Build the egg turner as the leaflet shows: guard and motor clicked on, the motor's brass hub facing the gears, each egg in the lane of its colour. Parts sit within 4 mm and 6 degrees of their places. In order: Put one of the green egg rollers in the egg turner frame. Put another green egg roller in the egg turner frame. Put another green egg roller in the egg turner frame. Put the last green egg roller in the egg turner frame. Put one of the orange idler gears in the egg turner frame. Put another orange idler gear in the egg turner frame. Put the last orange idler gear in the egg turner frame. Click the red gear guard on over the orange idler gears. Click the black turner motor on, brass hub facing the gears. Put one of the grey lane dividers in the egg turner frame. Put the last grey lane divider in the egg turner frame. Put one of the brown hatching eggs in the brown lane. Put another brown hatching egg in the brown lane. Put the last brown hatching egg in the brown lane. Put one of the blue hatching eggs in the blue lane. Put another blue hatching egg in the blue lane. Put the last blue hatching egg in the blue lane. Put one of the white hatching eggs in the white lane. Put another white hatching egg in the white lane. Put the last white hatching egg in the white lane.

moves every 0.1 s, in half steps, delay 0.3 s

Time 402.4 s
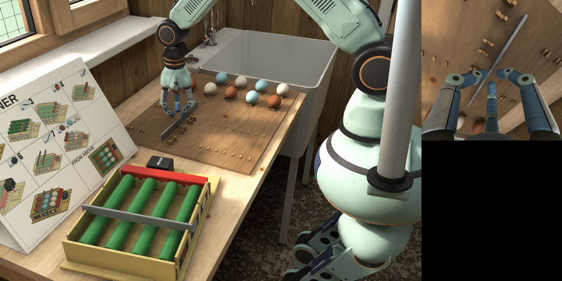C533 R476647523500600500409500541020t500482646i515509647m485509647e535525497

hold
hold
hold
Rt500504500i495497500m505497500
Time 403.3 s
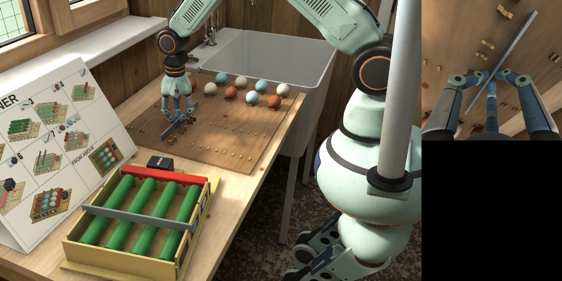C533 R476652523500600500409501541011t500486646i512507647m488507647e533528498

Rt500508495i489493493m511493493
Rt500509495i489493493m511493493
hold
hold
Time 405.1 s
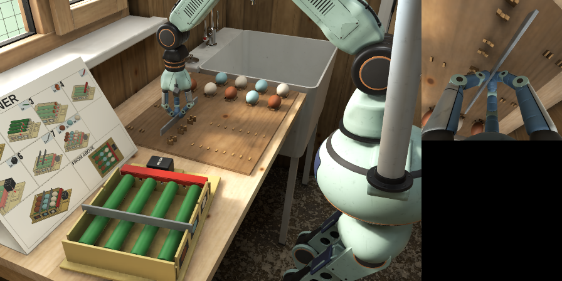C533 R476647523500600500409500541002t500488646i506504645m494504645e534526497

hold
R498492487500506500500
R495482460500516500500
R494476434500526500500
R491480416500532500500
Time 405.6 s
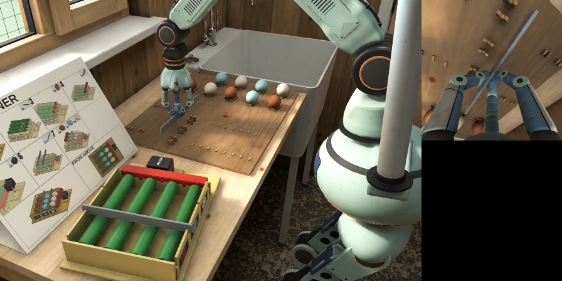C533 R476646523500600500409501541002t500488646i506504645m494504645e535525497

R490484409498536499500
R490486407498536499500
R490486407499536497500
R490488407499538497500
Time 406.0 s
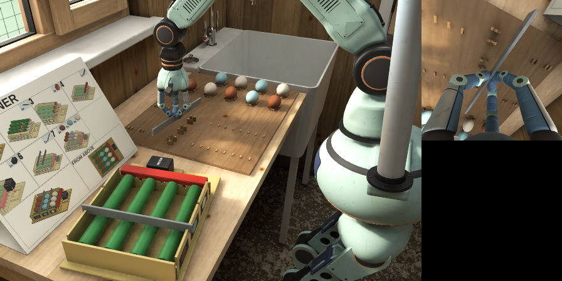C533 R475642510500600500417500556002t500488646i506504645m494504645e536521490

R489488405498538499500
R489490405497538501500
R490490409498536499500
R490488407498536499500
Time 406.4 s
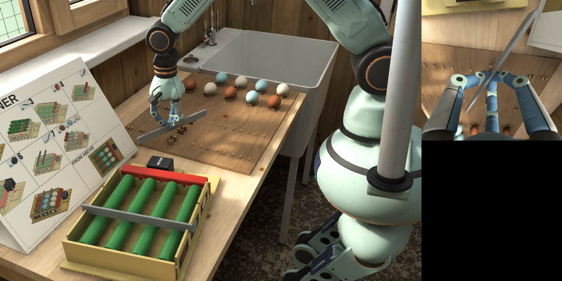C533 R473640490501600499435501576002t500488646i506504645m494504645e536519481

R490488409498536499500
R490490409498536499500
R488490407498538499500
R489488405498538499500
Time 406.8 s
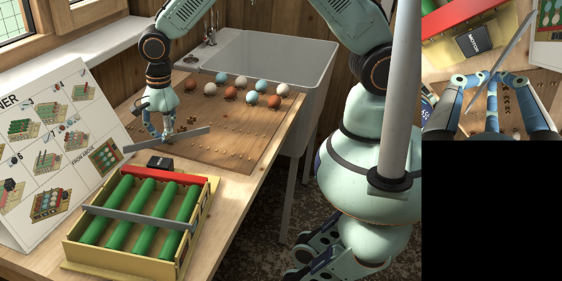C533 R470637469501600498459502591002t500488646i506504645m494504645e536518472

R491488406498536499500
R490490407498536499500
R489494411498536499500
R490498416497534501500
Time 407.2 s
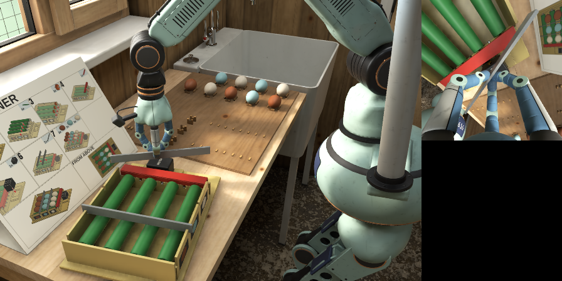C533 R468635449501600498485502599002t500488646i506504645m494504645e536519463

R493504425497530501500
R496512446498522499500
R496512464498514499500
R497506484498506499500
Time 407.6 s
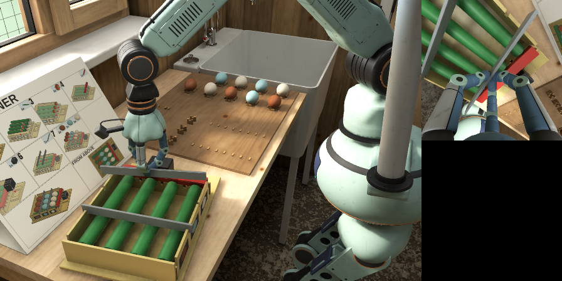C533 R466633430500600497512503599002t500488646i506504645m494504645e534521454

hold
R500500500
hold
hold
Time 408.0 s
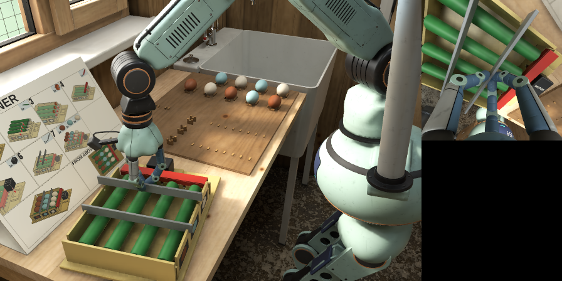C533 R465635421500600496523504597002t500488646i506504645m494504645e533524450

hold
R500506500497500501500
R501512503
R501512503497502501500
R500508500
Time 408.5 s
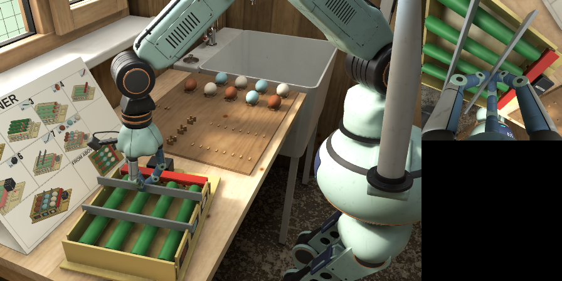C533 R465635421500600496523504597002t500488646i506504645m494504645e532524450

R500504500
R501502503
R502502505
hold
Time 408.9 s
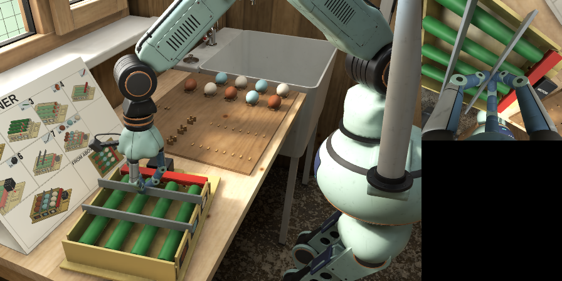C533 R465638421499600494524506597002t500488646i506504645m494504645e532524451

R499502502
R498506499
R499512497
R501512498
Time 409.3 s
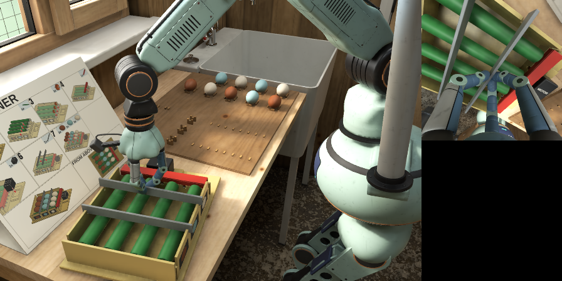C533 R465638422499600494524506597002t500488646i506504645m494504645e532524451

R500508500
hold
hold
Rt500496499i503502500m497502500
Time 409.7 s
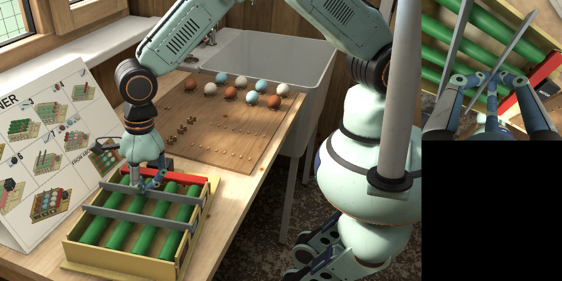C533 R465640422499600494524506597002t500488646i506504645m494504645e531525451

hold
Rt500496500
Rt500495500i503502500m497502500
Rt500493501i504502501m496502501
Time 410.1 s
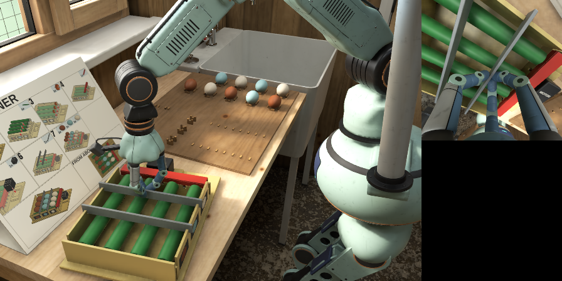C533 R465640422499600494524506597005t500486645i507505645m493505645e531526451

Rt500492502
Rt500491502i503501501m497501501
Rt500491501i502500501m498500501
Rt500492501i501500501m499500501
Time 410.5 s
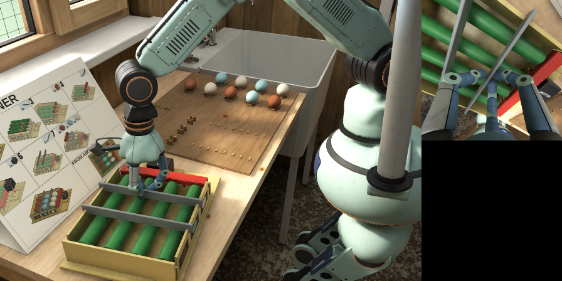C533 R465640422499600494524506597016t500479646i511507645m489507645e531526451

Rt500492501
Rt500492501
Rt500492500
R502496501t500493500
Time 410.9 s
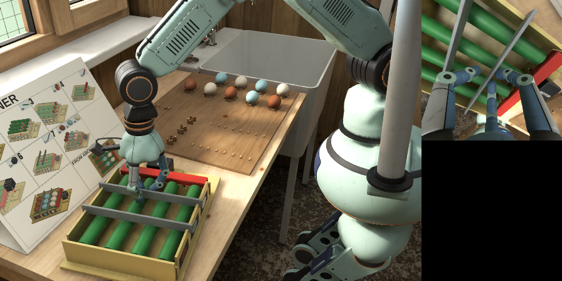C533 R465640422499600494524506597026t500468647i513508646m487508646e531526451

R502476505500498500500t500493499
R505458517500496500500t500493499
R517462548500488500500t500493499
R528476582502478501500t500492499
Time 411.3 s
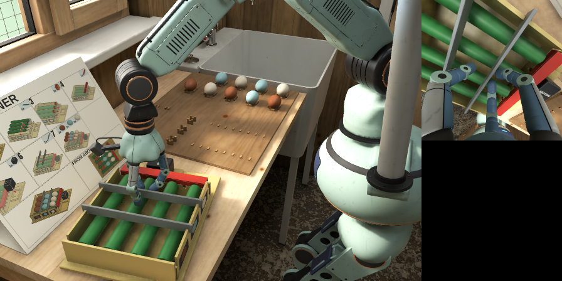C533 R465639422499600494524506597033t500458648i513508646m487508646e531525451

R533488599502474501500t500493499
R534494601502472501500t500496500
R534498601503472499500
R535500604503472499500
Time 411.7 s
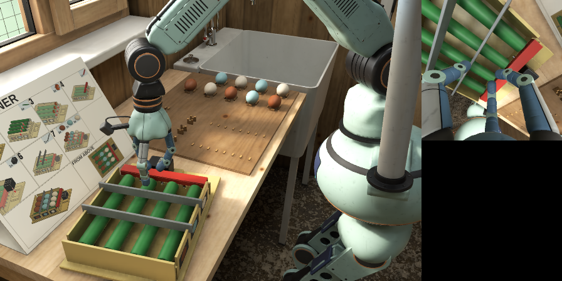C533 R470632434499600494513506599039t500449647i513508646m487508646e536519457

R535502604502472501500
R535502604502472501500
R533500603503472499500
R534500601503472499500
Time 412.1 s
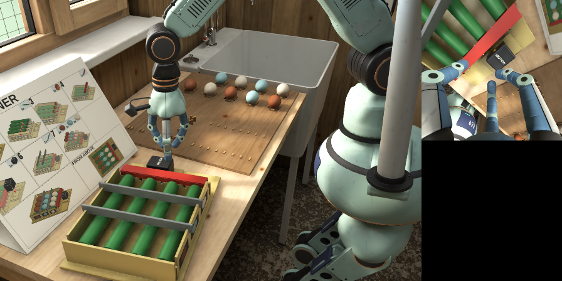C533 R477632457500600495492505600041t500446647i513508646m487508646e542513467

R534500601502472501500
R533500603502472501500
R534500601502474501500
R535502604502472501500
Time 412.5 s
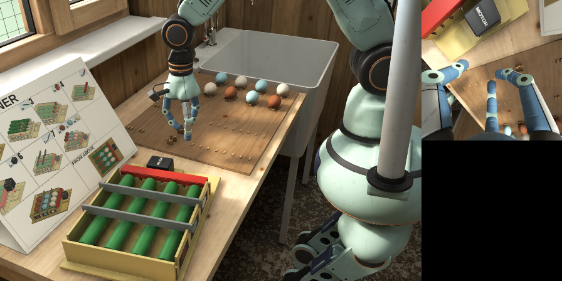C533 R485632479501600495471505596041t500446647i513508646m487508646e547509476

R535500604504472501500
R534500601504472499500
R534500601503472499500
R533502603502472501500
